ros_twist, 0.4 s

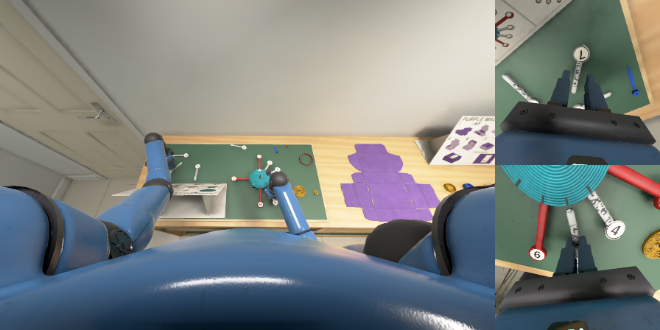R 365 -131 47, 0 0 -100, 49 -87 0, 10. L 548 444 64, -4 4 -100, 68 73 0, 28. Base. Head 0 62. Camera 96 0 909, 47 0 -88, 0 -100 0

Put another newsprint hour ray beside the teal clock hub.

right_twist: {linear: {x: 0.020, y: 0.011, z: -0.001}, angular: {x: 0.00, y: 0.00, z: 0.00}}
right_gripper: {position: 0.000}
left_twist: {linear: {x: 0.000, y: 0.003, z: -0.042}, angular: {x: 0.00, y: 0.00, z: 0.00}}
left_gripper: {position: 0.028}
cmd_vel: {linear: {x: 0.000, y: 0.000}, angular: {z: 0.000}}
head: {pan: 0.00, tilt: 0.00}
